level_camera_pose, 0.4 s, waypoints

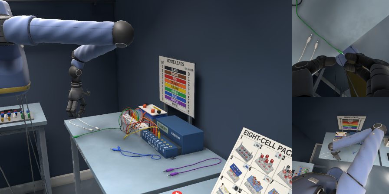R -415 551 1711, -3 100 -2, -33 -3 -94, 22, tips 0 -23 159, 15 21 160, -15 21 160. Base. Camera 690, -1 25 97, 100 2 0
R396638678497600498467497406022t500500500i500500500m500500500 B500500500

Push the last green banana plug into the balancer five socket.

R389647677497600497534499406022
